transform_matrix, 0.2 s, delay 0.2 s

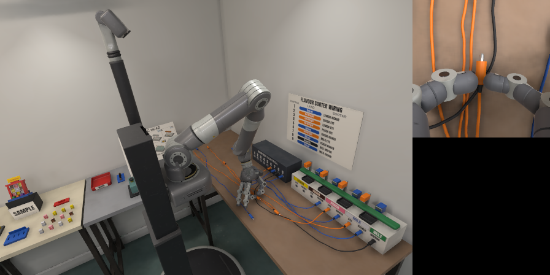R 418 -58 23, -4 -46 -89, -99 -7 8, 5, tips 0 -16 158, 30 108 170, 0 13 161, -30 109 169. Base. Camera -148 -779 882, 36 82 -45, 88 -46 -14
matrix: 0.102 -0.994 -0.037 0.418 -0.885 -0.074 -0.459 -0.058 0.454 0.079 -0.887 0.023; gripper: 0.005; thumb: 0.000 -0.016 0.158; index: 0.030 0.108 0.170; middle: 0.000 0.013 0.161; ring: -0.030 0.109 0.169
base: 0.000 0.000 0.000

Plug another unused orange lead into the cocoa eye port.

matrix: 0.118 -0.993 -0.030 0.422 -0.881 -0.091 -0.465 -0.061 0.458 0.082 -0.885 0.026; gripper: 0.000; thumb: 0.000 -0.013 0.156; index: 0.030 0.106 0.171; middle: 0.000 0.007 0.157; ring: -0.030 0.099 0.174
